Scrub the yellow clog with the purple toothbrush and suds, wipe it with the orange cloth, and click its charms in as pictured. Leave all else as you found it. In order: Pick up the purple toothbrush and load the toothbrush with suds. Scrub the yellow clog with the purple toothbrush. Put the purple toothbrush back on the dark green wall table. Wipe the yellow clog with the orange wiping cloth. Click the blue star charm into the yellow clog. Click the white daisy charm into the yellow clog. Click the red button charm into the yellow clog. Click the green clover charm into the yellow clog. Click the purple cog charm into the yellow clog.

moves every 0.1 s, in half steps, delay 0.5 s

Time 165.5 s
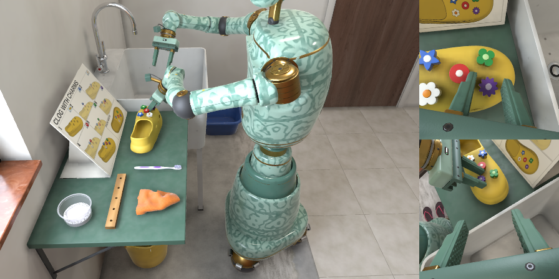C540 R444685596481574436404500529060e518663663 L435716559446582520533499594035e481657480

L502488500
L502474498
L511452491
L524436480500500500506
L541428465
L554430450498500500506
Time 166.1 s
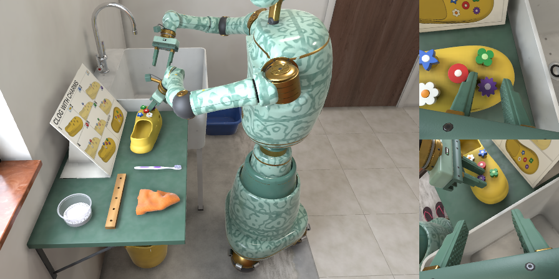C540 R444685596481574436404500529060e518663663 L435716559446582519533500594032e481657480

L561432445e499446442
L560434447
L548450458
L530466472
L515484487
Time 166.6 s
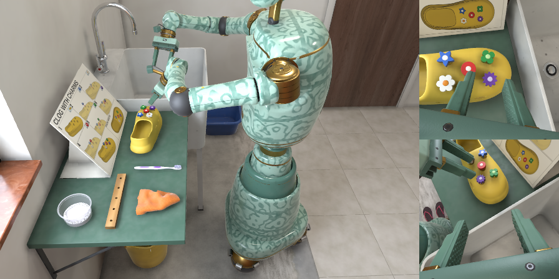C540 R444685596481574436404500529060e518663663 L440703555446582519533500594038e480650473

L506496496
L502500498
hold
hold
hold
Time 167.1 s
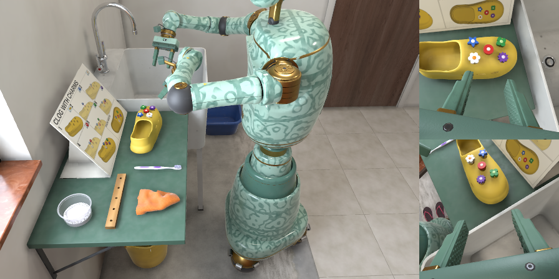C540 R444685596481574436404500529060e518663663 L453688543445582519533500594043e480638461

hold
hold
hold
hold
hold
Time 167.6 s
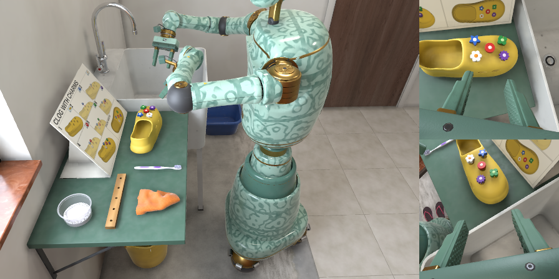C540 R444685596481574436404500529060e518663663 L453688543446582519533500594043e480637460

hold
hold
hold
hold
hold
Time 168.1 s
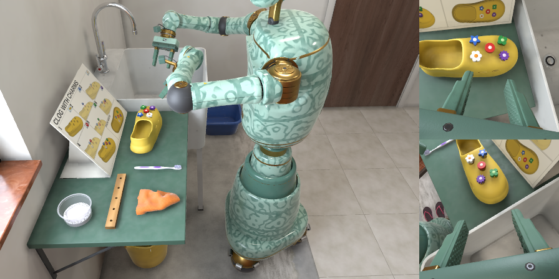C540 R444685596481574436404500529060e518663663 L453688543446582519533500594043e480637460

done
